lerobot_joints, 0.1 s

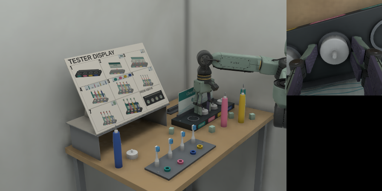R joints 74 99 -79 109 -78 97 -127, 662 -140 903, 0 0 -100, 26 97 0, 53. Torso joints 613. Base. Camera -83 1053 1442, 66 -69 -31, -73 -68 -4
{"j1.pos": 73.6, "j2.pos": 99.0, "j3.pos": -78.7, "j4.pos": 109.5, "j5.pos": -77.5, "j6.pos": 97.4, "j7.pos": -127.4, "grip.pos": 44, "t1.pos": 613.2, "forward.pos": 0.0, "left.pos": 0.0, "turn_left.pos": 0.0}

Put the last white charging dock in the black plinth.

{"j1.pos": 73.6, "j2.pos": 99.0, "j3.pos": -78.7, "j4.pos": 109.5, "j5.pos": -77.5, "j6.pos": 97.4, "j7.pos": -127.4, "grip.pos": 50, "t1.pos": 613.2, "forward.pos": 0.0, "left.pos": 0.0, "turn_left.pos": 0.0}
